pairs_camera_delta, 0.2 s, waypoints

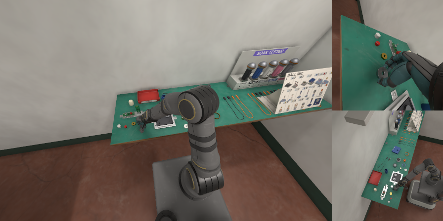R -162 100 750, 0 63 78, -77 -49 40, 27, tips 13 16 105, 20 56 105, 5 54 105. Base. Camera 1461, 0 -63 -78

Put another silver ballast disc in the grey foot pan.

position x=+0 y=+0 z=+0 grip=-15 thumb thumb_x=+0 thumb_y=+10 thumb_z=-2 index index_x=-1 index_y=-5 index_z=-1 middle middle_x=+0 middle_y=-4 middle_z=-2 | base forward=+0 left=+0 turn_left=+0.0
